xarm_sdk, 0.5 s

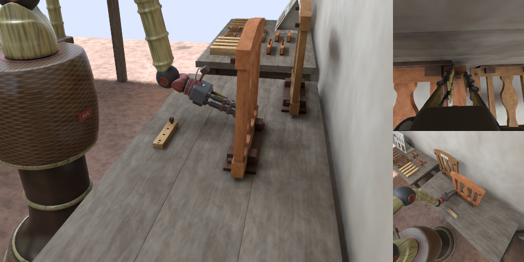R 646 274 46, 92 15 -37, -17 99 0, 24. Base. Camera 942 -795 553, -35 81 -47, 92 39 -2
arm.set_servo_cartesian([646.0, 274.2, 45.7, -179.5, 68.4, -169.9])
arm.set_gripper_position(152)
base.move(0.0, 0.0, 0.0)

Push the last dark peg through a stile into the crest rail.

arm.set_servo_cartesian([637.1, 271.9, 48.6, -181.5, 68.3, -172.5])
arm.set_gripper_position(172)
